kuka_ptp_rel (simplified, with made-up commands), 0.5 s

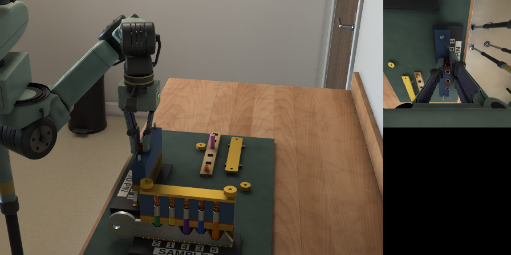R joints -54 115 54 122 49 103 17, 514 -100 156, 0 0 -100, -99 15 0, 11. Torso joints 570. Base. Camera 616 -1220 744, 1 90 -44, 100 0 2

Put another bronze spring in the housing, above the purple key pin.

PTP_REL {A1 -0.01, A2 -0.29, A3 0.44, A4 0.51, A5 0.40, A6 -0.40, A7 -0.10}
GRIP(7.3)
